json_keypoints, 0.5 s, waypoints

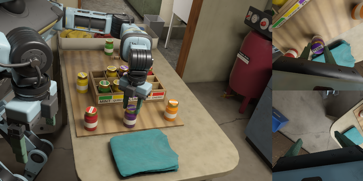R 379 -324 1040, 0 0 -100, 0 100 0, 110. L 522 82 865, -1 0 -100, 96 -26 -1, 42. Base. Camera 625 -697 1470, -10 83 -55, 97 21 13
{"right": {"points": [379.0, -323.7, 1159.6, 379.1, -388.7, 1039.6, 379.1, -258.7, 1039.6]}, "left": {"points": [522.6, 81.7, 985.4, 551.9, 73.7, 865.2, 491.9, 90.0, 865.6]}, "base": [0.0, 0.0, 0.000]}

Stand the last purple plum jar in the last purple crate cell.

{"right": {"points": [378.9, -323.7, 1159.7, 379.1, -388.7, 1039.7, 379.0, -258.7, 1039.7]}, "left": {"points": [516.5, 110.4, 1057.0, 542.0, 103.2, 936.9, 490.2, 117.3, 937.1]}, "base": [-0.1, 0.0, 0.000]}
